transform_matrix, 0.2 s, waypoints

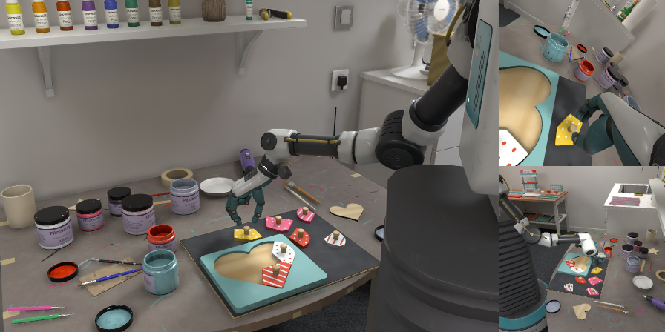R 486 -459 61, 0 0 -100, 94 34 0, 25, tips 15 27 124, 24 67 125, 6 67 125, -9 40 66, -21 39 59. Base. Camera 179 563 675, 26 -88 -40, -96 -28 -1
matrix: -0.337 0.941 0.000 0.486 0.941 0.337 -0.002 -0.459 -0.002 -0.001 -1.000 0.061; gripper: 0.025; thumb: 0.015 0.027 0.124; index: 0.024 0.067 0.125; middle: 0.006 0.067 0.125; ring: -0.009 0.040 0.066; little: -0.021 0.039 0.059
base: 0.000 0.000 0.000

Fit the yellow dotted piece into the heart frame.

matrix: -0.338 0.941 0.000 0.486 0.941 0.338 -0.002 -0.458 -0.002 -0.001 -1.000 0.052; index: 0.024 0.068 0.125; ring: -0.010 0.040 0.066; little: -0.022 0.039 0.059
